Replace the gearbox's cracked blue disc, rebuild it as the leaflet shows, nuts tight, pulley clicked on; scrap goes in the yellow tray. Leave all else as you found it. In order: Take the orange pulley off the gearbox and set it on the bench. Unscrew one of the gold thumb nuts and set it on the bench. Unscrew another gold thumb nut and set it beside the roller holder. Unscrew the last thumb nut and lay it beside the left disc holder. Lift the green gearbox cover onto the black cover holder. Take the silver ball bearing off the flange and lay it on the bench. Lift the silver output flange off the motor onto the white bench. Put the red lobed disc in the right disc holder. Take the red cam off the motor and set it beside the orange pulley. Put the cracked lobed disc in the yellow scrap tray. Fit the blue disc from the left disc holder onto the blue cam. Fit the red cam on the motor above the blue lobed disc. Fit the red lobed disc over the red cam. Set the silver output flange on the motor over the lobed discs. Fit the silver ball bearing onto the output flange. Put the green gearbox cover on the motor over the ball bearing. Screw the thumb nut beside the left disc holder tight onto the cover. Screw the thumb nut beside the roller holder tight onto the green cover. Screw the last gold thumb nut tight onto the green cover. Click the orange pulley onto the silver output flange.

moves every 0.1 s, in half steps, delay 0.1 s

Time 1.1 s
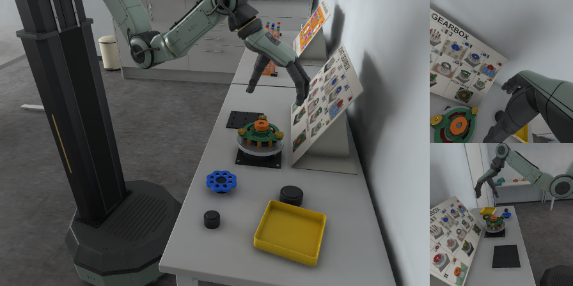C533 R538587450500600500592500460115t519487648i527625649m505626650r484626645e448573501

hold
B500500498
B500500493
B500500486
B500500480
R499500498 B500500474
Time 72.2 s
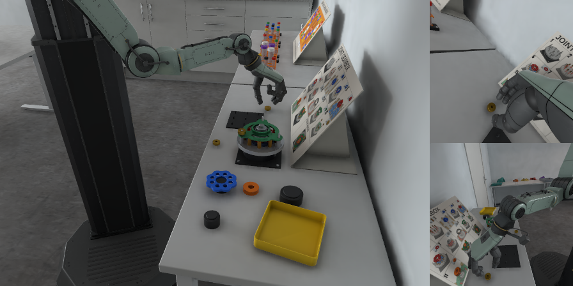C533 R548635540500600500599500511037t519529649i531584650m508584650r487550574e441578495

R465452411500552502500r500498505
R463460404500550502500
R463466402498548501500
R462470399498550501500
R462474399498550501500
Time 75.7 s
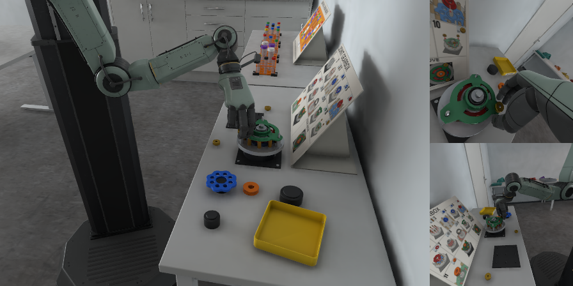C533 R517622463500600500521500402036t519529649i531583650m508583650r487548580e424586479

R500500500500498500500t500504500i500496500m500495500
Rt500504500m500495500
R500500500500498500500t500504500i500496500m500495500
Rt500504500i500496500m500495500
R500500500500498500500t500504500m500500499
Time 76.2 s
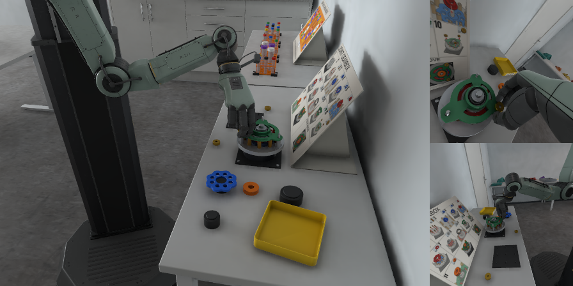C533 R517622462500600500522500403022t519536649i531578650m508576650r487548580e424586479

Rt500499500i500496500m500501499
R500500502500494500500t501506498i500499499m500495498
R500500502500476500500t502516495i499494498m499489497r500501497
R500500500500456500500t502522493i498491497m499487496r500500496
R498500500500442498500t502522493i498490497m499487495
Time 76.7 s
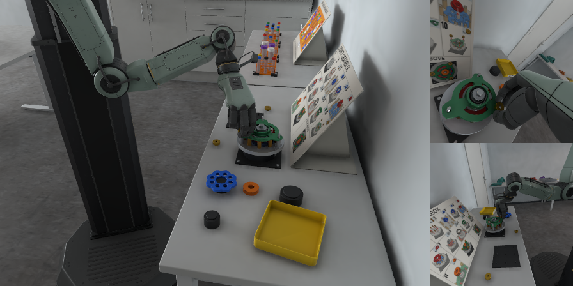C533 R517622463499600500531500405018t520538648i531576649m508575650r487548579e421587478

R500500500500438498500t502524491i498489496m500487494r500500497
R500500500500438500500t502527490i498487496m500486494r500500497
R500500502500438500500t502528489i498486496r500500497
R500500502500436498500t501528489m499485494r500500497
R500500502500436498500r500501497
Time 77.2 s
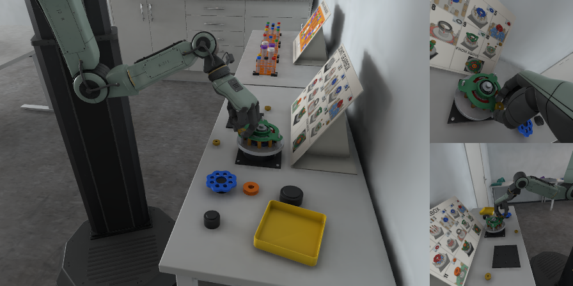C533 R517622462499600499578500438016t521539648i530575649m508573650r487548573e408589475

R500500502502438499500
R500500500502444500500m499485493r500501497
R500500500500464500500
hold
Rr500502498
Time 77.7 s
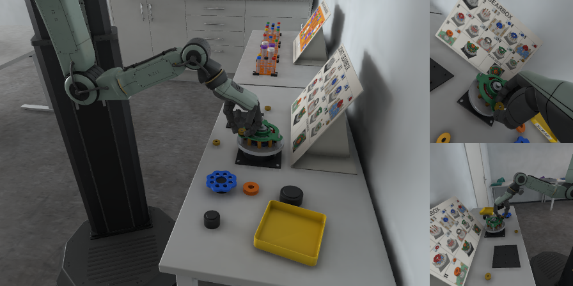C533 R517622462500600500599500485016t519539648i530575650m507573650r487550569e405590474

hold
Rt502523492i499489496m500488495r500501499
Rt500509498i500496499m500495499r500499501
Rt500499500i500501500m500501500
R500500502500502500500r500499501
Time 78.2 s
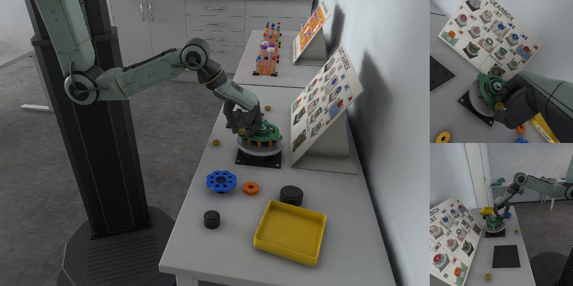C533 R517622462500600500599500486017t519538648i531575650m507574650r487551568e405590474

R500500502500506500500i499501500
R500500502500526500500t500500499i500501500m500501500
R500500502500548500500t500498500i500503500m500502500
R500500502500560500500t501497500i500504500m500504500
R500502500500564502500i500503500m500503499
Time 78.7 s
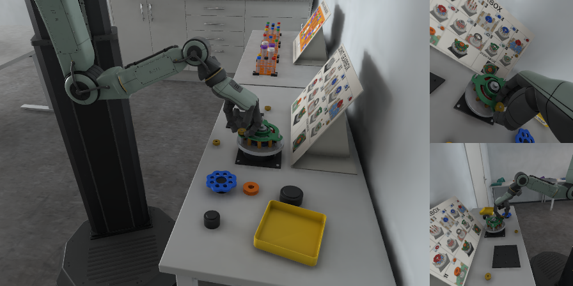C533 R517622462500600500592500462023t519536648i530578650m507577650r487550568e404590474

R500500500500564502500i499500500m500502499
R502500500500562500500i500499500
R502500500500562500500t500499500r500499504
R500500500500564502500r500499506
R500500500498564501500r500499506
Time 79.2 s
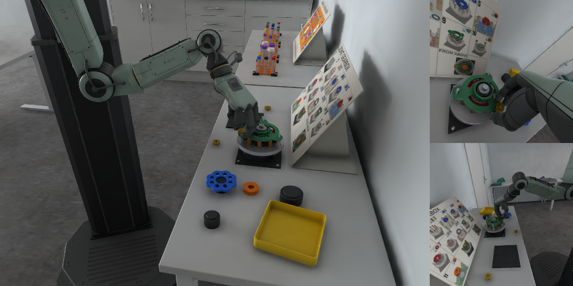C533 R517622463501600501554500416027t520534648i530579650m507580649r487549571e413589476

R504500499498560501500i500501500m501500500r500499505
R519500497500538502500r500499504
R533498492500514502500
R513498483
R479500476r500500501
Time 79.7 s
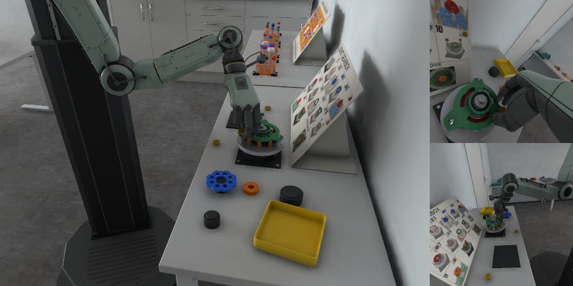C533 R521622461500600500521500402028t519533648i530579650m508580649r487548578e427585479

R458500485
R451502500t495504499
R463502515500500500500t493508499
R484500529
R510500534t500501500r500500501
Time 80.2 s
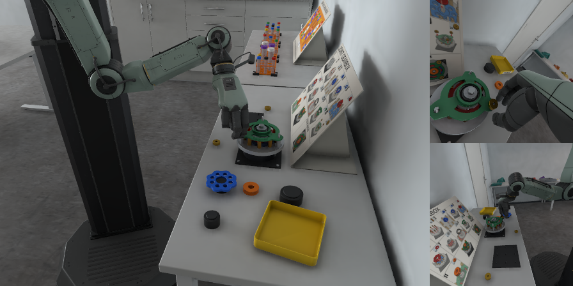C533 R512622462501600500521500402027t519533648i530580650m508580649r487548578e420587478

R529500530t501499500
R543500519i501493499
R547502504i500489498
R537500491i500491499
R519502476i500498500m500493499
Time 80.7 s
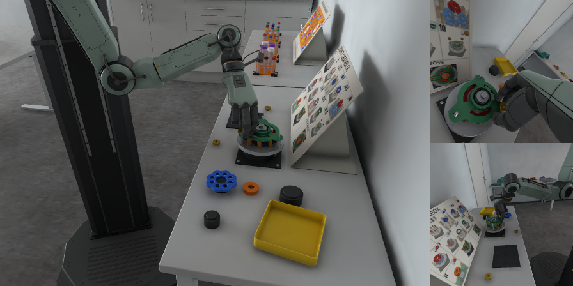C533 R521622465500600500520500402030t519533648i531579649m508585651r487548579e427585480

R492500467i500501500m500495499
R469498469m500499500
R457500483i500502500
R453502498
R467500516t495508499m500501500
